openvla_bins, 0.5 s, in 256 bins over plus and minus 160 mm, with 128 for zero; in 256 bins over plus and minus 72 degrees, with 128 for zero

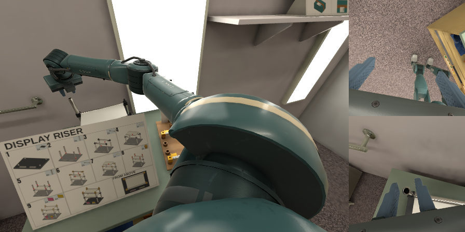R -481 -110 622, -48 33 81, 67 -46 59, 29. L -495 349 -7, 0 78 62, 44 -56 71, 110. Base. Head -64 38. Camera 569, 0 -78 -62

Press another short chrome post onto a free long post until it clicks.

213 122 134 124 131 127 68 128 128 128 128 128 128 255 128 128 128 128 128
